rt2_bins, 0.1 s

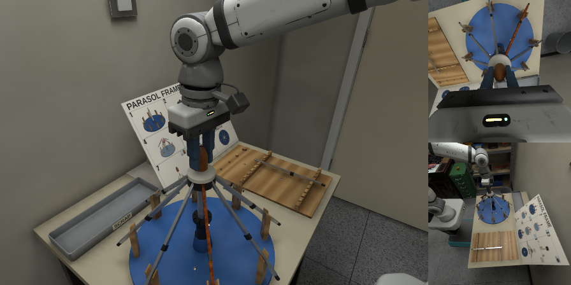R 510 96 248, 1 0 -100, 2 100 0, 25. Base. Camera 208 404 537, 57 -65 -50, -75 -66 1

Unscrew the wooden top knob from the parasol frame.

0 128 128 128 127 128 129 163 128 128 128
